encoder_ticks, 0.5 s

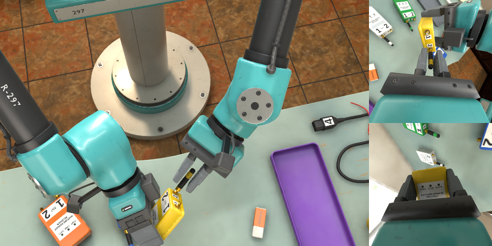R joints -5 46 88 140 -4 122, 766 -71 144, 67 26 -69, -73 4 -69, 65. L joints -12 42 90 65 24 90, 703 10 186, 47 -70 -54, -72 -66 22, 17. Camera 872 -30 883, -36 8 -93, 21 98 0
1993,2573,3054,3643,1999,3435,65,1916,2528,3077,2785,2319,3070,17

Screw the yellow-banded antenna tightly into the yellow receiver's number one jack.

1993,2573,3055,3644,2000,3434,55,1915,2529,3076,2784,2320,2390,17
